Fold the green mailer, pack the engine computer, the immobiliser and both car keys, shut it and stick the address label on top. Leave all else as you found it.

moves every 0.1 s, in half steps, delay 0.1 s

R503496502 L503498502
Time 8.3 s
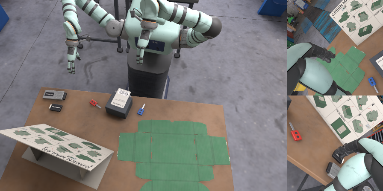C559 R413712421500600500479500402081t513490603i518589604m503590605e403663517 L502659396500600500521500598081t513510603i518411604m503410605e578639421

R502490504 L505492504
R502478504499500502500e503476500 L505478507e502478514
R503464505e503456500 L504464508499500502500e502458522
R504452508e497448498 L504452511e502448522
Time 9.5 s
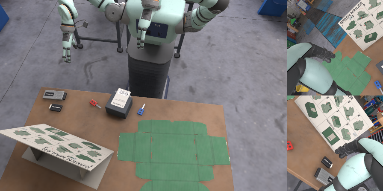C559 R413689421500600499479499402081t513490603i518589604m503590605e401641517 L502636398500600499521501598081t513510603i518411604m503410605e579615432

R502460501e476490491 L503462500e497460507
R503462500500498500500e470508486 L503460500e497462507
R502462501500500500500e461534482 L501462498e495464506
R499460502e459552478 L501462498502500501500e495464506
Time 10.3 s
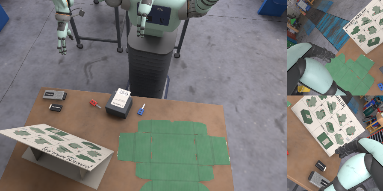C559 R413673421500600499479500402081t513490603i518589604m503590605e391644512 L502621397500600500521500598081t513510603i518411604m503410605e578598436

hold
L503498500
L503494502500500500500
hold
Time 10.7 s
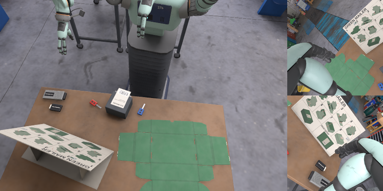C559 R413674420500600500479500402081t513490603i518589604m503590605e390643511 L502621396500600500521500598081t513510603i518411604m503410605e578596435

hold
B504505502
R503496502 B510514506
B517523509
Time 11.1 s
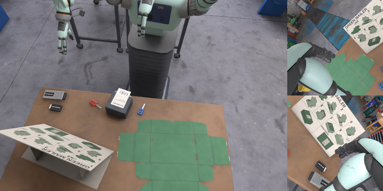C559 R414673420500600500479500402081t513490603i518589604m503590605e391643510 L503620396500600499521500598081t513510603i518411604m503410605e579596435

B523531512
B529539516
B533545518
B536549520
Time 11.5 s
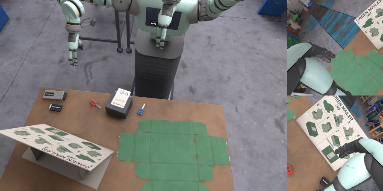C559 R431674400500600500484500401081t513490603i518589604m503590605e402643492 L521621380500600500516500599081t513510603i518411604m503410605e593597424

B538551521
B538552521
B538552521
L502496504 B536550520
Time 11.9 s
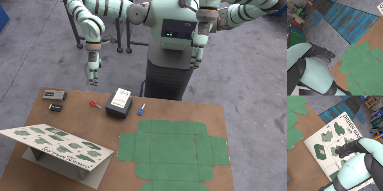C559 R457674374500600500490500401081t513490603i518589604m503590605e422643465 L548621359500600500510500599081t513510603i518411604m503410605e616596408

B533546519
B530540516
B525533513
B518525510
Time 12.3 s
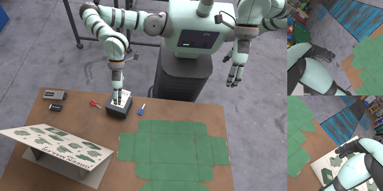C559 R481673352500600500495500400081t513490603i518589604m503590605e441642441 L573621342500600500505500600081t513510603i518411604m503410605e638596395

B512516507
hold
hold
hold
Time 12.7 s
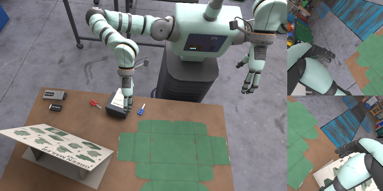C559 R489673346499600500497500400081t513490603i518589604m503590605e449642433 L581621338500600500503500600081t513510603i518411604m503410605e647596391

hold
hold
hold
hold
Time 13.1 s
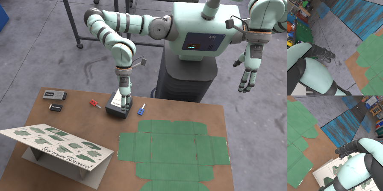C559 R487674347500600500497500400081t513490603i518589604m503590605e449643432 L579621339500600500503500600081t513510603i518411604m503410605e647596391

hold
hold
hold
hold
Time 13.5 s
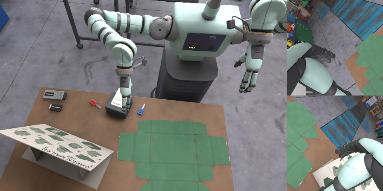C559 R487673347500600500497500400081t513490603i518589604m503590605e449642432 L579621339500600500503500600081t513510603i518411604m503410605e647596391

R505504497499498502500
R510524488496496502500
R516552477490492502500e492558478
R521578468483488502500e490592471
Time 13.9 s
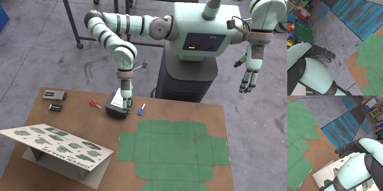C559 R488678344499600498499498400081t513490603i518589604m503590605e449645431 L579621339500600500503500600081t513510603i518411604m503410605e647596391

R527594466477486500500e496620479
R531600471473488499500e505640491
R531594481467494497500e515648510
R525584494465502495500e525646530
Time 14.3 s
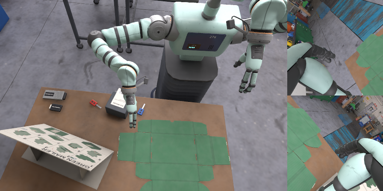C559 R494699337501598480508480402081t513490603i518589604m503590605e448669427 L579621338500600500503500600081t513510603i518411604m503410605e647596391

R513566506468506498500e533630545
R503550512473508499500e538608551
R497534516480510499500e533578545
R498518512487508500500
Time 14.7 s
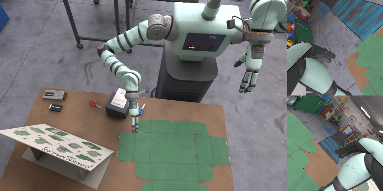C559 R496713337502591460503460409081t513490603i518589604m503590605e454697436 L579621339500600500503500600081t513510603i518411604m503410605e647596391

R499506504
hold
hold
hold
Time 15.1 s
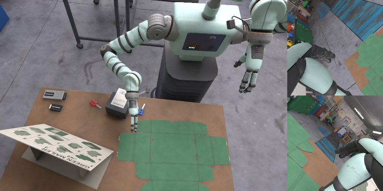C559 R495714337501590456500456410081t513490603i518589604m503590605e457702440 L579621338500600500503500600081t513510603i518411604m503410605e647596391

hold
hold
R503494502
R505492504
hold
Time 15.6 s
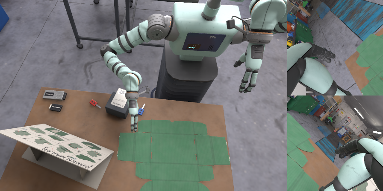C559 R495714338501590456500456410081t513490603i518589604m503590605e457702439 L579621339500600500503500600081t513510603i518411604m503410605e647596391

hold
hold
L503500502
L502510497501502498500
L503528487502506497500
